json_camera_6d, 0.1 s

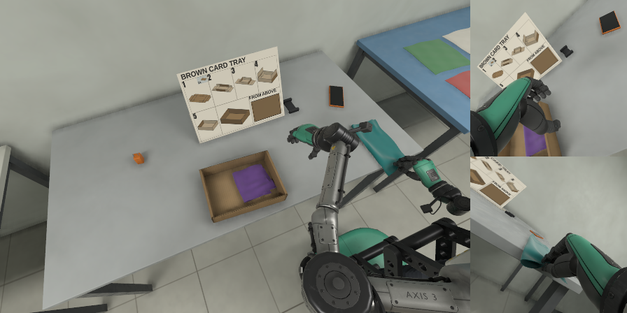R 653 32 875, -22 -21 95, -28 -92 -26, 0, tips 14 37 126, 22 50 125, 1 50 127, -13 47 122, -27 49 110. L 241 -31 749, 4 52 86, 35 80 -50, 60, tips 15 -9 124, 21 -84 125, 4 -84 125, -13 -85 122, -28 -87 109. Base. Camera 1601, -4 -51 -86
{"right": {"position": [0.653, 0.032, 0.875], "rotation": [-0.934, 0.325, -0.146, -0.280, -0.923, -0.264], "gripper": 0.000, "thumb": [0.014, 0.037, 0.126], "index": [0.022, 0.050, 0.125], "middle": [0.001, 0.050, 0.127], "ring": [-0.013, 0.047, 0.122], "little": [-0.027, 0.049, 0.110]}, "left": {"position": [0.241, -0.031, 0.749], "rotation": [0.937, -0.316, 0.150, 0.348, 0.796, -0.496], "gripper": 0.060, "thumb": [0.015, -0.009, 0.124], "index": [0.021, -0.084, 0.125], "middle": [0.004, -0.084, 0.125], "ring": [-0.013, -0.085, 0.122], "little": [-0.028, -0.087, 0.109]}, "base": [0.000, 0.000, 0.000]}

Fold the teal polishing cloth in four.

{"right": {"position": [0.653, 0.032, 0.875], "rotation": [-0.934, 0.325, -0.146, -0.280, -0.923, -0.264], "gripper": 0.000, "thumb": [0.018, 0.073, 0.110], "index": [0.019, 0.034, 0.119], "middle": [0.004, 0.039, 0.121], "ring": [-0.013, 0.048, 0.122], "little": [-0.027, 0.050, 0.110]}, "left": {"position": [0.241, -0.031, 0.749], "rotation": [0.937, -0.316, 0.150, 0.348, 0.796, -0.496], "gripper": 0.060, "thumb": [0.015, -0.009, 0.124], "index": [0.021, -0.085, 0.125], "middle": [0.004, -0.084, 0.125], "ring": [-0.013, -0.085, 0.122], "little": [-0.028, -0.087, 0.109]}, "base": [0.000, 0.000, 0.000]}
